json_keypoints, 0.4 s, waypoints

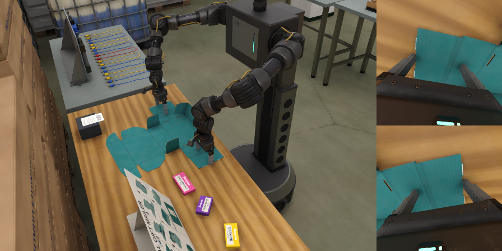R 530 -246 16, -1 5 -100, 2 -100 -5, 110. L 519 233 15, 0 -5 -100, 3 -100 5, 110. Base. Camera 1062 1253 1117, -33 -71 -62, -88 47 -7
{"right": {"points": [531.1, -252.7, 135.5, 529.1, -181.5, 19.1, 531.2, -311.3, 12.2]}, "left": {"points": [519.3, 239.4, 135.2, 521.1, 168.4, 18.7, 517.6, 298.2, 12.0]}, "base": [0.0, 0.0, 0.000]}

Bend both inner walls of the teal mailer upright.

{"right": {"points": [530.6, -243.0, 147.0, 529.7, -176.6, 27.7, 531.8, -306.6, 26.2]}, "left": {"points": [519.8, 228.7, 146.3, 521.7, 162.1, 27.2, 518.0, 292.1, 25.5]}, "base": [0.1, 0.0, 0.000]}
